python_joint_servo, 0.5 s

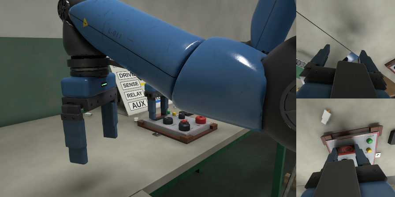R joints 10 10 89 0 -99 10, 490 -291 42, 0 0 -100, -35 -94 0, 53. L joints -14 2 113 0 -115 22, 422 133 117, 0 0 -100, 14 -99 0, 94. Torso joints 692. Base. Camera 172 405 276, 45 -87 -22, -89 -45 -3
right.servo_j([0.181, 0.170, 1.560, -0.003, -1.732, 0.174])
right.gripper.move(0.053)
left.servo_j([-0.236, 0.028, 1.975, 0.001, -2.001, 0.381])
left.gripper.move(0.094)
torso.move(0.692)
base.move(0.000, 0.000, 0.000)

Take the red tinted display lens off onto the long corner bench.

right.servo_j([0.236, 0.267, 1.530, -0.002, -1.799, 0.119])
right.gripper.move(0.040)
left.servo_j([-0.236, 0.029, 1.973, 0.001, -2.000, 0.382])
